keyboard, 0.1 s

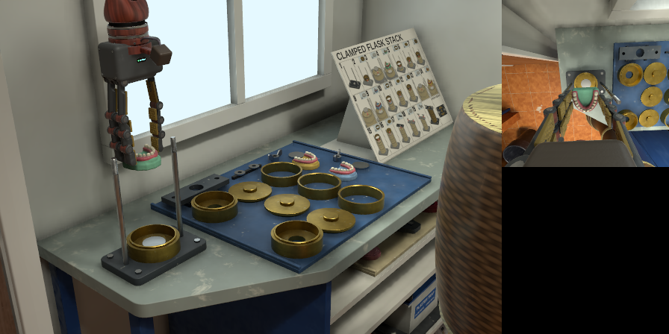R -196 348 946, 1 100 0, 66 -1 75, 55. Base. Camera 568, -1 38 92, 100 3 0

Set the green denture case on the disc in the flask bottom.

> f23 x9
